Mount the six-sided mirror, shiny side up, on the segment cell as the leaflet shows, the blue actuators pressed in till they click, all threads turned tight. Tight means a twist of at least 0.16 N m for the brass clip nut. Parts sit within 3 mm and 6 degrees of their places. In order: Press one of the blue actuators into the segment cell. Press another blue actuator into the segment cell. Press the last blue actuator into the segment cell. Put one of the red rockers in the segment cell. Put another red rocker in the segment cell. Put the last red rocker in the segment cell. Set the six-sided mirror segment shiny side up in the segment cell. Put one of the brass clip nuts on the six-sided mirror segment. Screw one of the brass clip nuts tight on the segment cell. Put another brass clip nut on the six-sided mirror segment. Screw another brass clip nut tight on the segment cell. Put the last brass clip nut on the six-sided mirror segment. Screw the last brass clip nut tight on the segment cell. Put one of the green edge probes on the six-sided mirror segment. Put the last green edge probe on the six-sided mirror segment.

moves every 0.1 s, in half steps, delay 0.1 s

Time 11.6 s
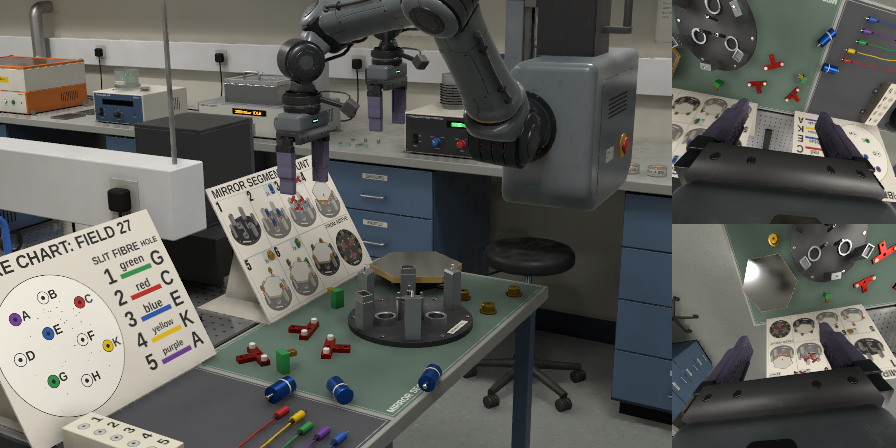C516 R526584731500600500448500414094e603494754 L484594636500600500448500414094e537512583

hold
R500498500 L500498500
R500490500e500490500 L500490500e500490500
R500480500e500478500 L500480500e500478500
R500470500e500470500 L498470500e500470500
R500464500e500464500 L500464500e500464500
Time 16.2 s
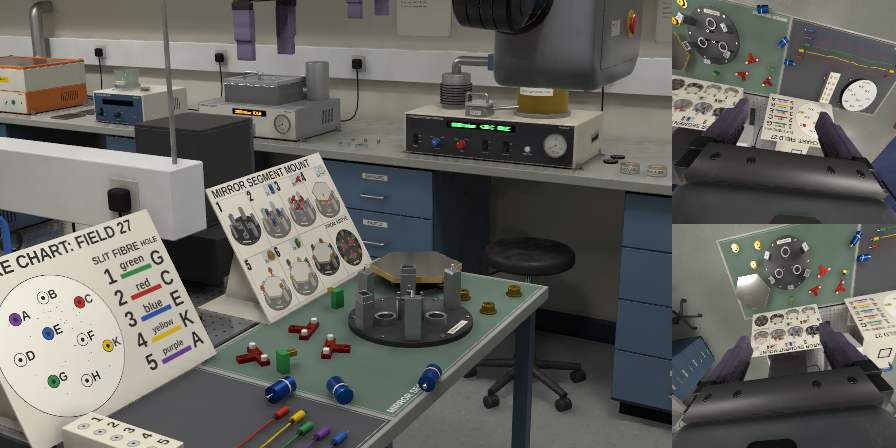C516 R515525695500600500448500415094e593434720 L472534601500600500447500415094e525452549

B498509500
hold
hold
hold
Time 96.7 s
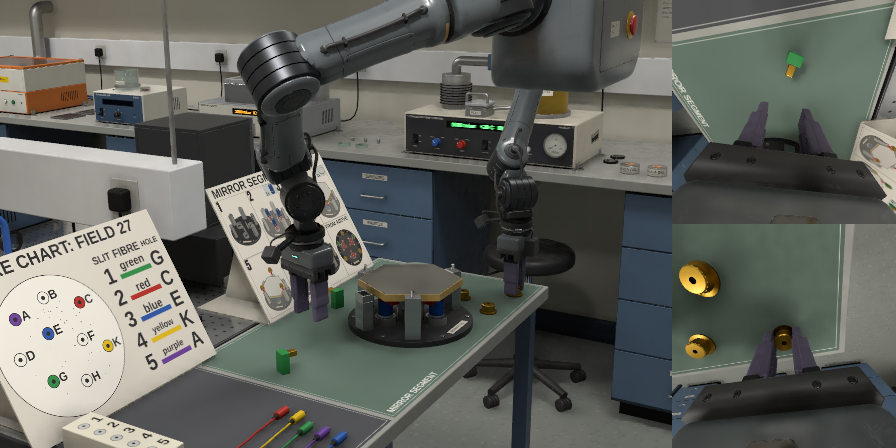C516 R593673712500600500554500584025e615555771 L484652628504600503439500579044e479536568

L441530463496518507500
R500496500 L462520477497512505500
R500478500 L480512487
R498456500500496500500 L493504496500502500500
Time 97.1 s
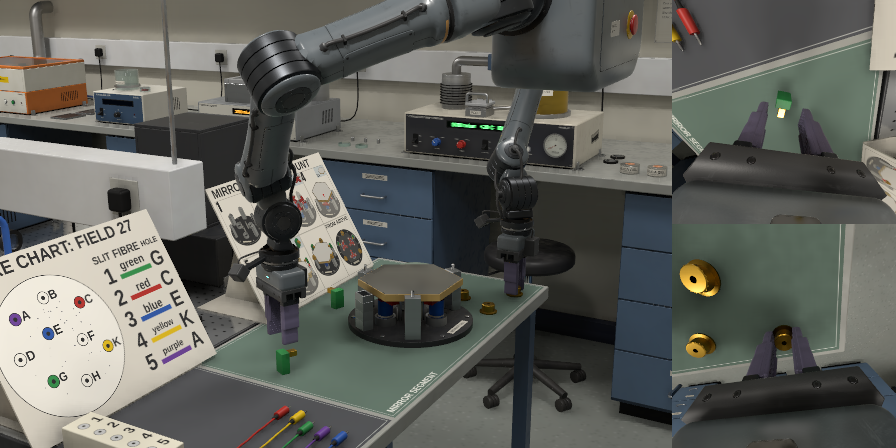C516 R593672712500600500554500584025e615555771 L473658621500600500449500586044e479536568

R492438498500486500500 L500500500
R486426490500470500500
R475430484500448500500
R466444478500428498500
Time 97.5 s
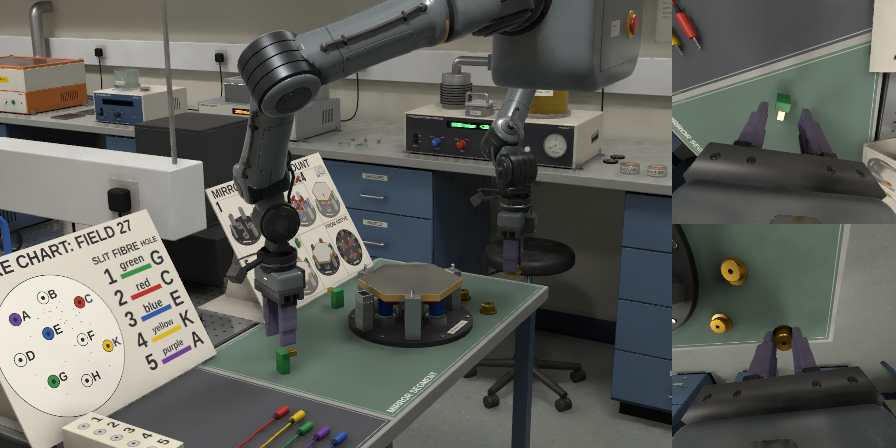C516 R591660711499600500544501590025e615549775 L472658621500600500449500586044e479537568

R459454472500414498500e412488491
R456460471500406500500e403484483
R456462471500402500500
R456462469500400500500
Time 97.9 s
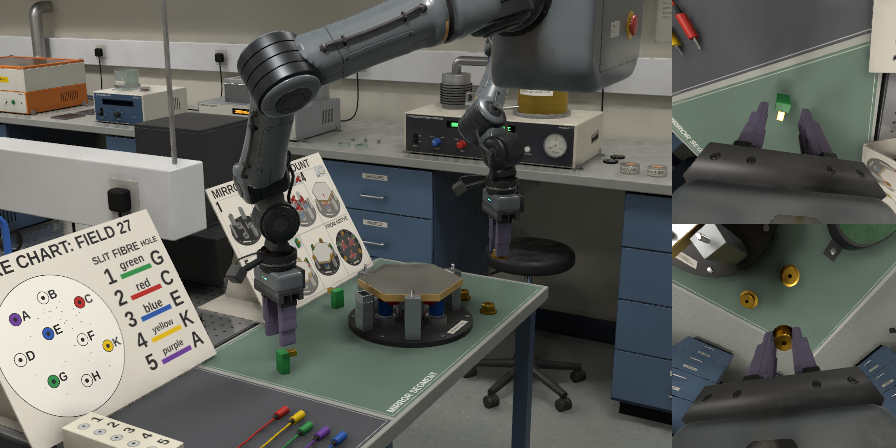C516 R582648705499600500473500596025e598546773 L472658621500600500449500586044e479537568

R454464468500402500500
R454466468500402500500
R453472466500402500500
R451480466500402500500
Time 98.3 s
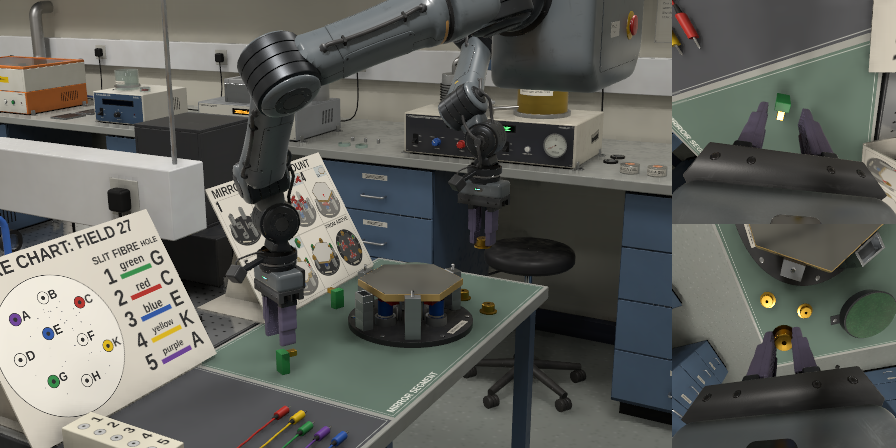C516 R573641699500600500419500559025e580541767 L472658621500600500449500586044e479537568

R449488465500402500500e429474454
R447496465500406500500
R453508466500418500500
R463520473500434500500
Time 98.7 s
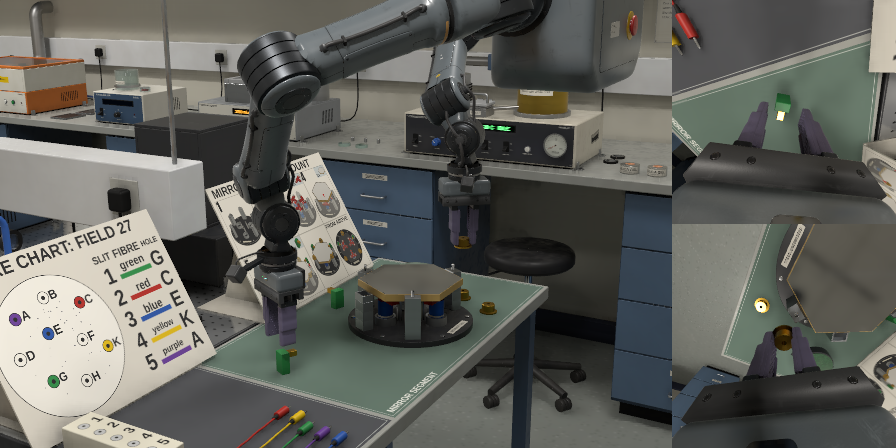C516 R560638690500600500402500482025e565536758 L472658621500600500449500586044e479537568

R479526485500458500500
R491526494500482500500
R498516500500494500500
hold
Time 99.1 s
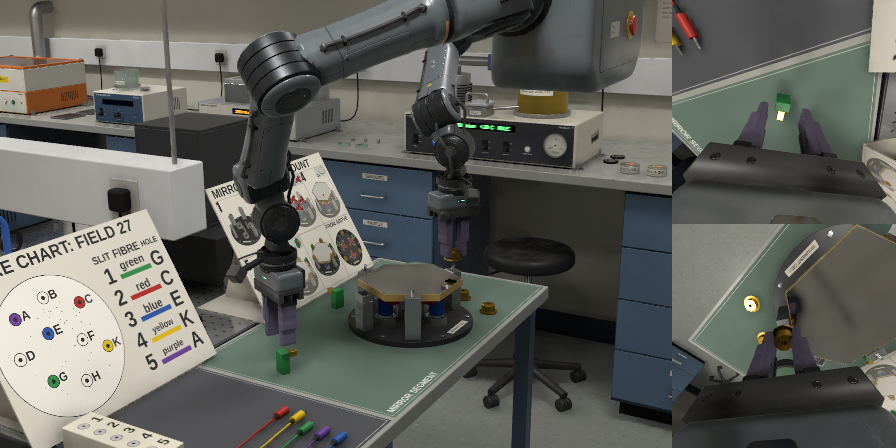C516 R556643687500600500410501456025e560537752 L472658621500600500449500586044e479537568

hold
hold
R500502500
R500506498
R500510498
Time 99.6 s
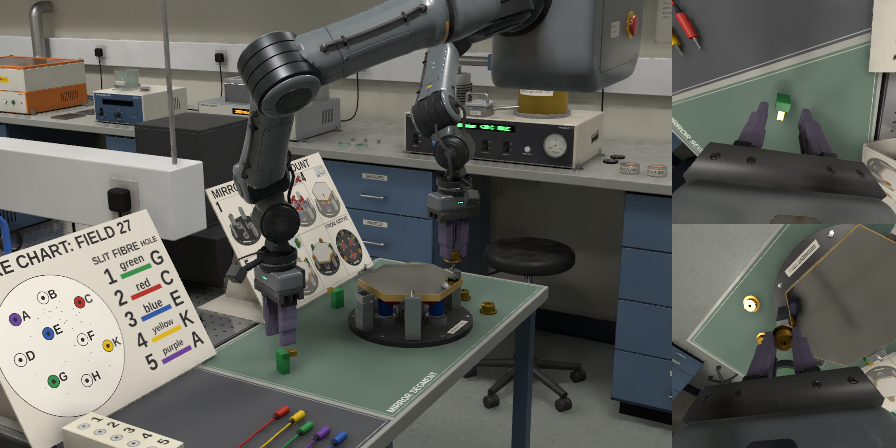C516 R556644687500600500410500456025e560538752 L472658621500600500449500586044e479537568

R500514498
R500514500
R500514500
R500512500
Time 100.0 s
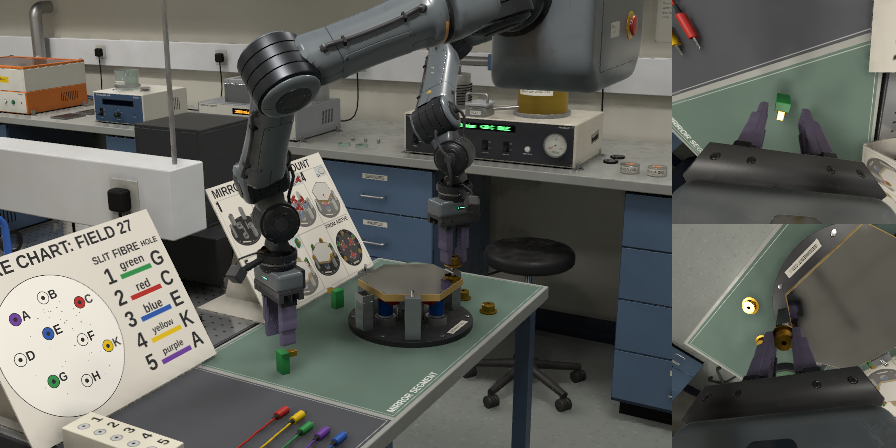C516 R556647687500600500410500456025e560540751 L472658621500600500449500586044e479537568

R500508500
hold
hold
R500502500500548500500
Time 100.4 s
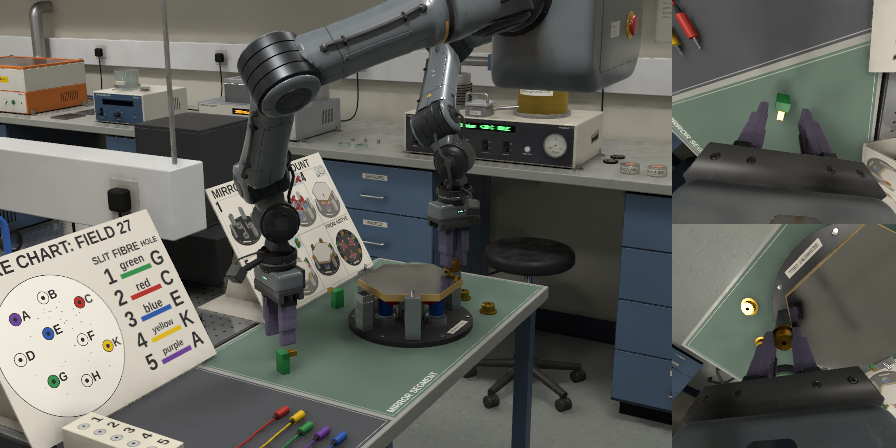C516 R556648687500600500410500456025e560541751 L472658621500600500449500586044e479537568

R500502500500598500500
R500502500500618500500
R500502500500618500500
R500502502500618500500
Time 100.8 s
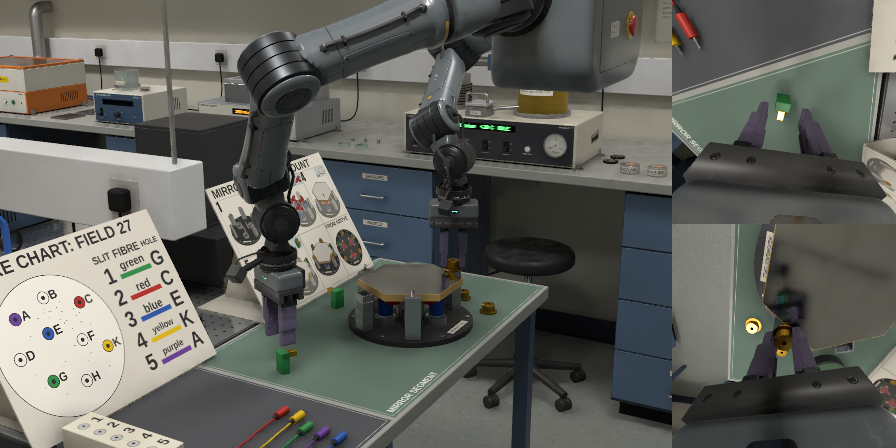C516 R556648687500600500401500512025e565546753 L472658621500600500449500586044e479537568

R500502502500618500500
R500502502500618500500
R500502502500618500500
R500502502500620500500
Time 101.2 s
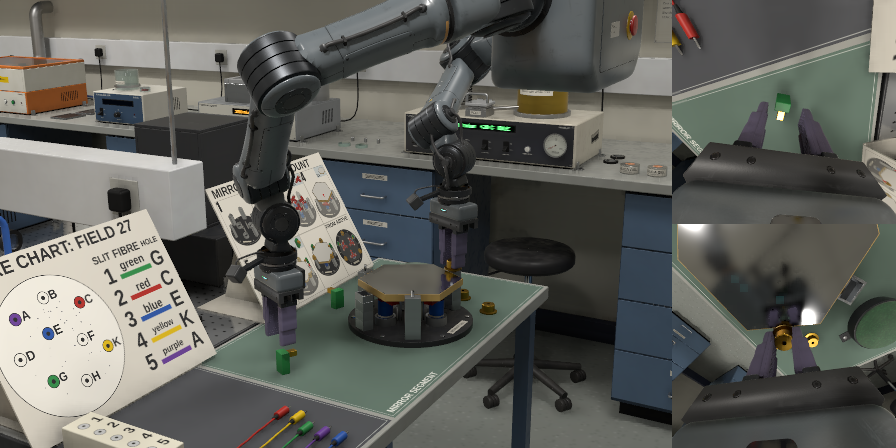C516 R556648687500600500457500590025e571552755 L472658621500600500449500586044e479537568

R500502500500618500500e510512500
R502502500500618500500e502502499
R502502500500618500500e498498500
R502502500500618500500e500500500
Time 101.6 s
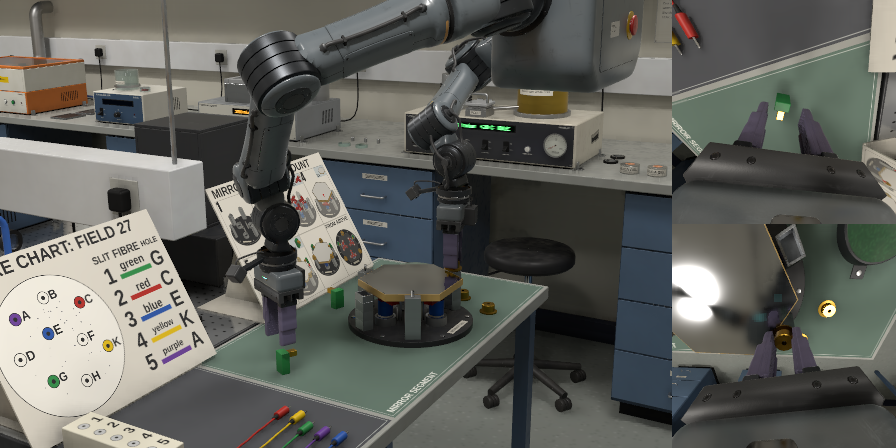C516 R556648687499600500543500590025e574556755 L472658621500600500449500586044e479537568

R502502500500616500500e500500500
R502502500500616500500e502502499
R502502500500616500500e500500500
R502502500498616500500e502502500
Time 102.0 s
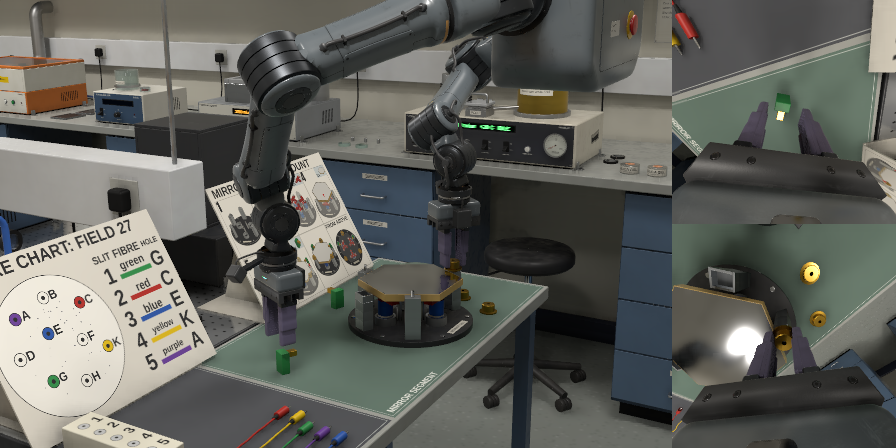C516 R556648687499600500597500523025e574556755 L472658621500600500449500586044e479537568

R502502499500618500500e500502500
R500502498500618500500e500502498
R500502498498616500500e502500500
R500502498500616500500e500502500
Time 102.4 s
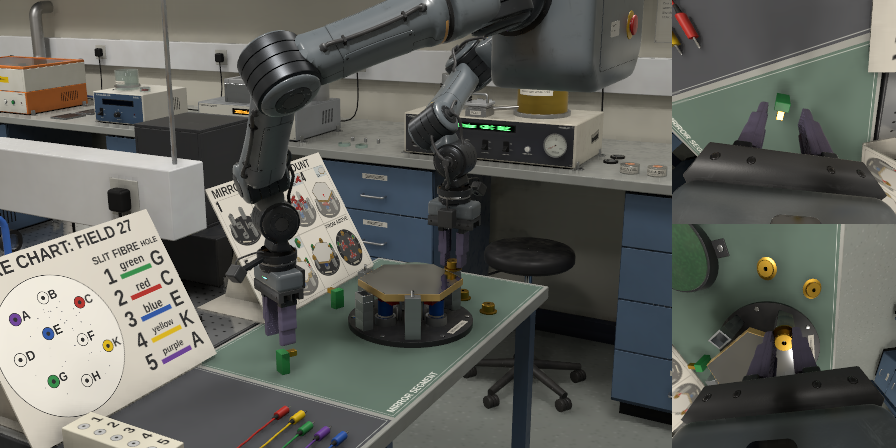C516 R556648687500600500580500439025e574556755 L472658621500600500449500586044e479537568

R500504498500610500516e492494498
R500504500500568500500
R500504500500524500500e496494501
hold
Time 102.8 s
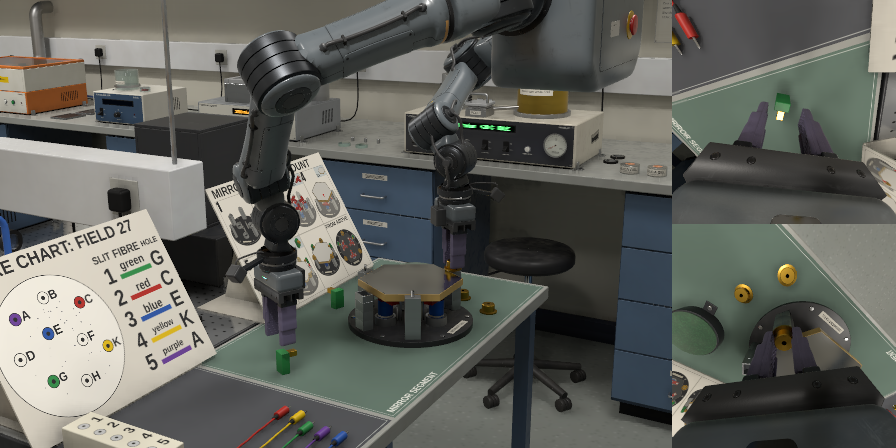C516 R557648687500600500528500404025e574555755 L472658621500600500449500586044e479537568

hold
hold
R498498500500490500500
R498498500500450500500
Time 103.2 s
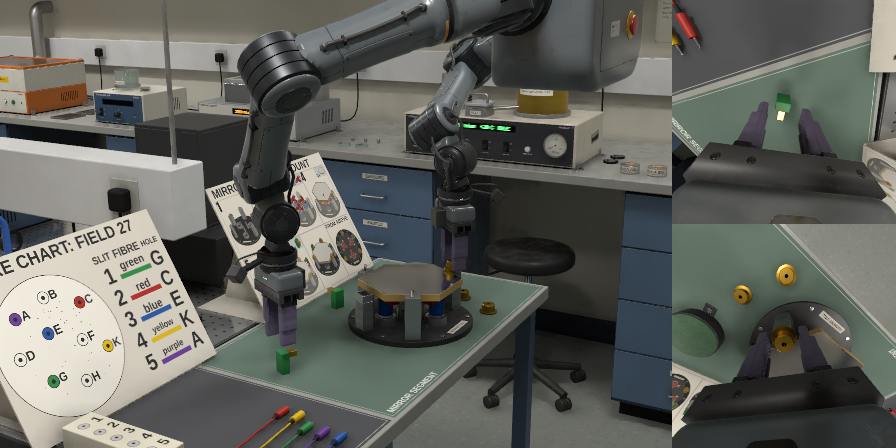C516 R557649687500600500528500404041e573555755 L472658621500600500449500586044e479537568

R498498500500406500500
R498498500500386500500e472470497
R500498500500384500500
R500498500500384500500
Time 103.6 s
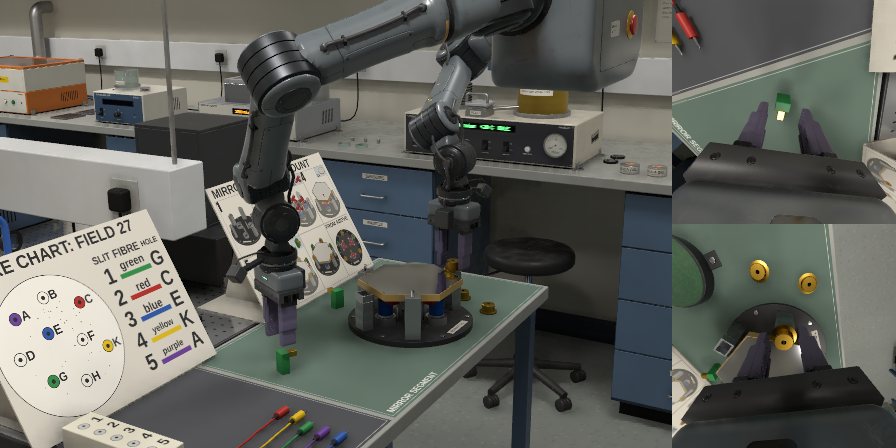C516 R556648687500600500583500444041e569551754 L472658621500600500449500586044e479537568

R500500500500384500500e469466491
R500500500500382500500
R500500500500382500500
R502500500500384500500e471466485
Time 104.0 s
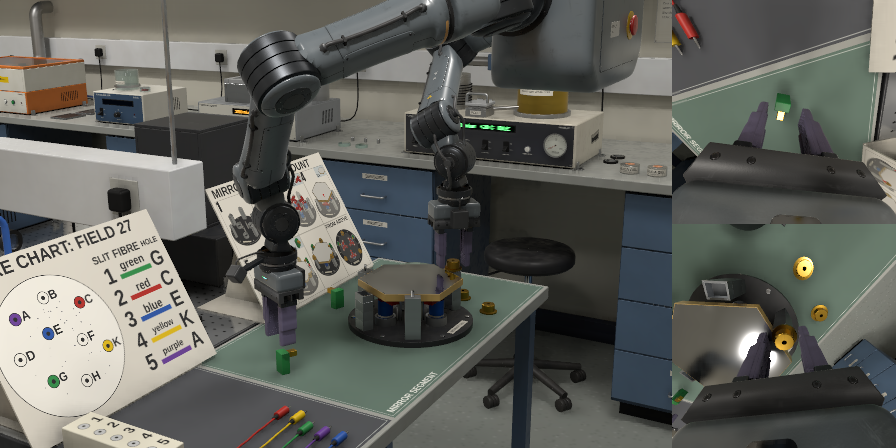C516 R556648687500600500596500529041e563543752 L472658621500600500449500586044e479537568

R500500500500384500500e480476489
R498500500500384500500e489486495
R500500500500384500500e500500500
R500498500500384500500e505504503
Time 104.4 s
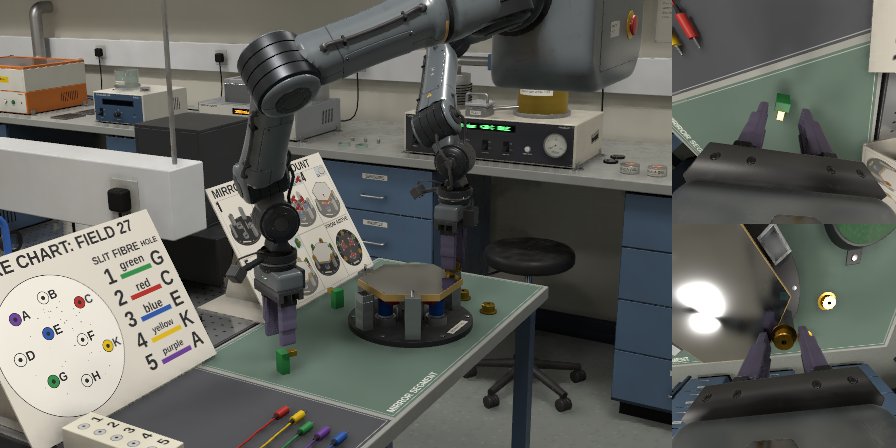C516 R556649687500600500548500588041e558538750 L472658621500600500449500586044e479537568

R500500500500384500500e501500502
R500500502500384500500e502502500
R500500500500382500500e496496499
R500500500500382500500e500500500
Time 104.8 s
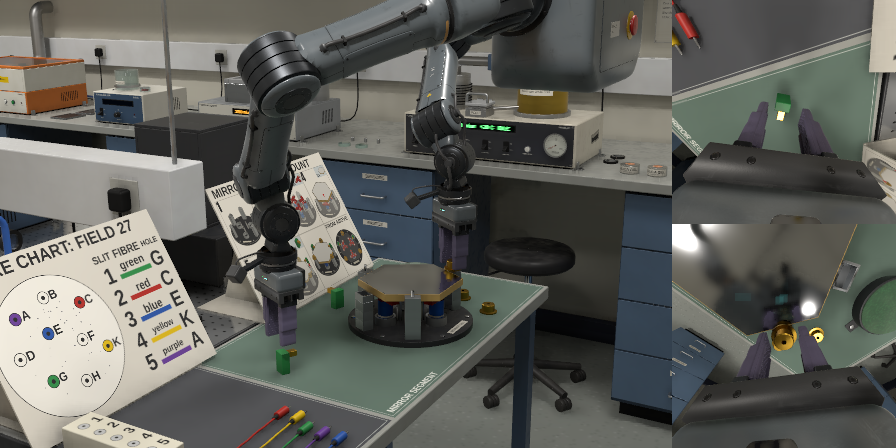C516 R556648687500600500452500588041e559539750 L472658621500600500449500586044e479537568

R500500500500384500500e505506503
R500500500500384500500e500500500
R500500500500382500500e500500500
R500500500500382500500e498496500
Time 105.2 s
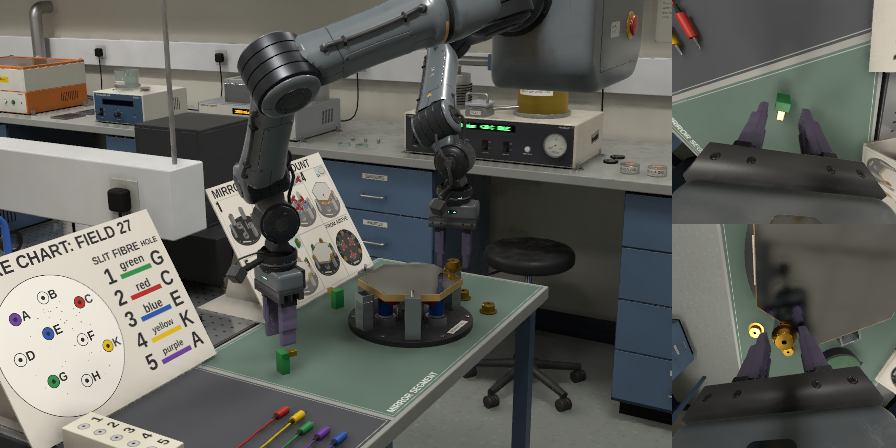C516 R556648687500600500402500518041e559539750 L472658621500600500449500586044e479537568

R500500500500392500460e502502500
R500500500500432500500
hold
hold
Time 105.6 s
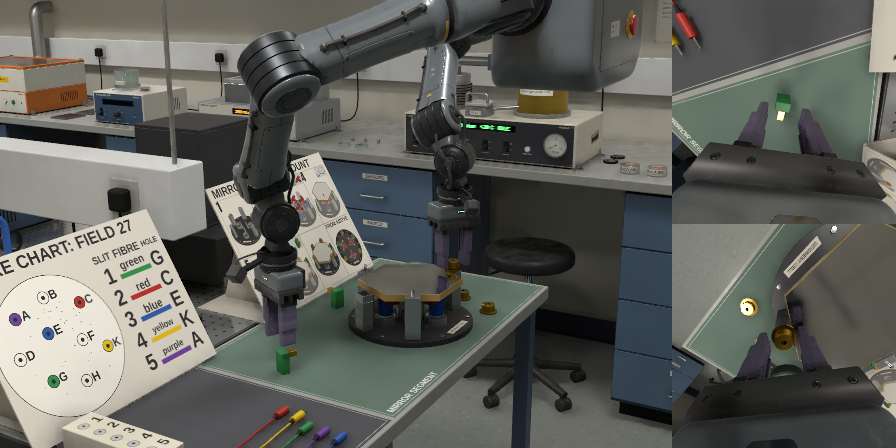C516 R556648687500600500410500456041e559539750 L472658621500600500449500586044e479537568

hold
hold
hold
hold
R500500500500548500500
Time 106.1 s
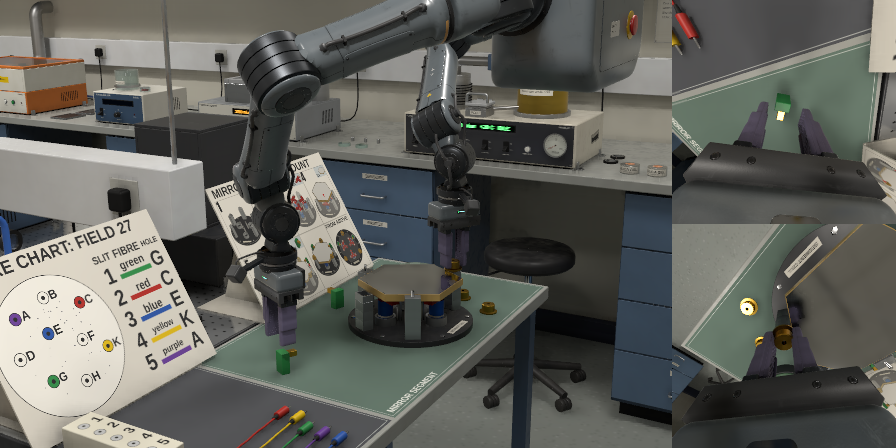C516 R556648687500600500410500457025e559539750 L472658621500600500449500586044e479537568

R500500500500598500500
R500500500500616500500
R500500500500616500500
R500500500500616500500
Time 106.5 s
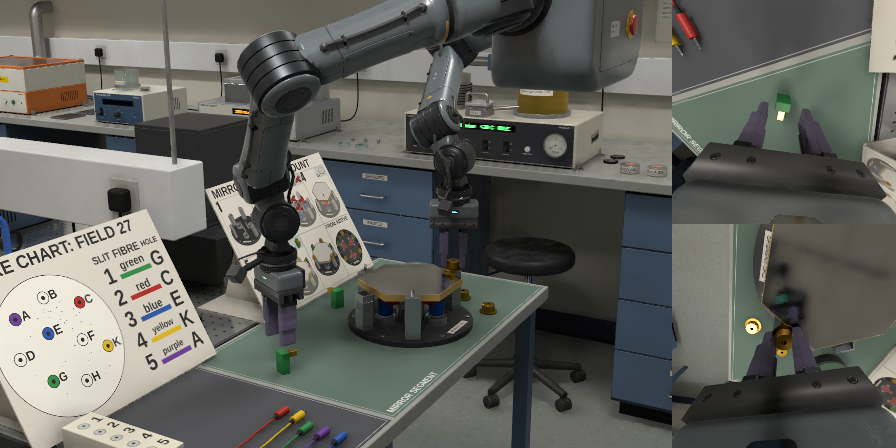C516 R556648687500600500403500524025e563544752 L472658621500600500449500586044e479537568

R500500500500616500500
R500500500500616500500
R500500500500616500500
R500500500500618500500
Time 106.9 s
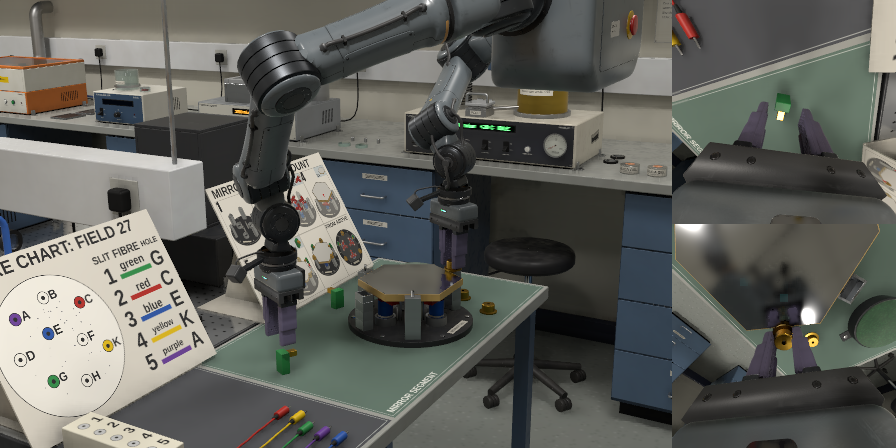C516 R556648687500600500447500585025e570551754 L472658621500600500449500586044e479537568

R500500500500618500500
R502500500500618500500e506506501
R500500500500616500500e500498502
R500500500500616500500e496496499
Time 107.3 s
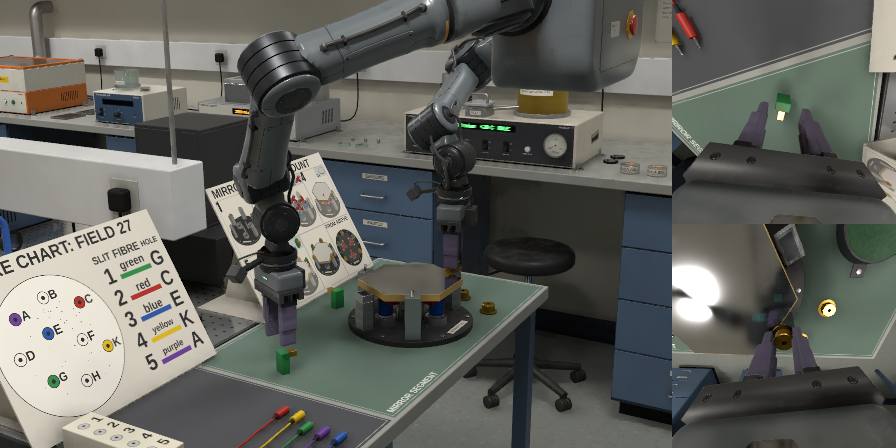C516 R556648687500600500544500590025e574556755 L472658621500600500449500586044e479537568

R500500500500616500500e502502500
R500500500500618500500e496498499
R500500500500618500500e500502500
R500500498500616500500e498498500
